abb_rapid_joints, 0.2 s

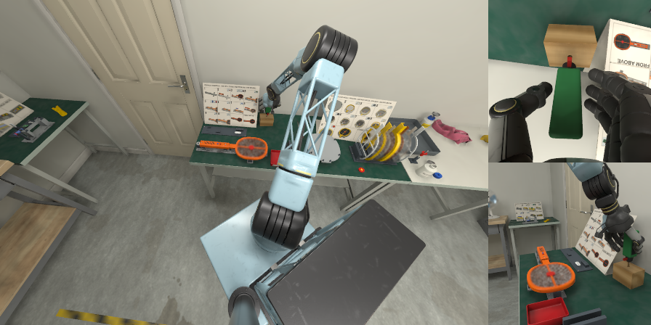R joints 56 50 24 91 -55 13 -52, 752 -548 162, 46 -29 -84, 53 85 0, 58, tips 0 -42 176, 30 39 178, 0 39 178, -30 40 178. Torso joints 573. Camera 0 163 913, 47 -32 -82, -55 -83 0
MoveAbsJ [55.7,50.5,23.6,91.3,-55.2,13.0,-52.1], vmax, fine, tool0;
g_MoveTo 58.2;
Set_thumb [0.0,-42.3,175.8];
Set_index [30.3,39.4,178.3];
Set_middle [0.0,39.2,178.1];
Set_ring [-30.3,39.9,177.9];
Set_torso [572.7];

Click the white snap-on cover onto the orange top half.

MoveAbsJ [56.2,49.0,24.0,92.7,-54.9,13.0,-52.2], vmax, fine, tool0;
g_MoveTo 58.4;
Set_thumb [0.0,-42.3,175.6];
Set_index [30.3,39.1,178.2];
Set_middle [0.0,39.9,178.3];
Set_ring [-30.3,39.7,177.9];
